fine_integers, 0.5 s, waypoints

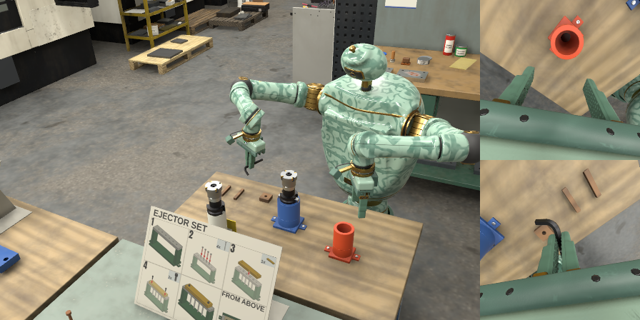R 505 -218 163, 0 -12 -99, -11 -99 12, 7. L 497 247 199, 2 1 -100, -69 -72 -2, 74. Base. Camera 1471 814 1035, -57 -64 -52, -72 69 -6
50477,-21840,16265,30157,-1639,61,684,49737,24688,19873,-28996,11724,-198,7376,0,0,0

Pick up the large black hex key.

50968,-13322,24016,23568,9715,3244,28,49702,24653,19914,-28946,11846,-238,7376,17,21,-3
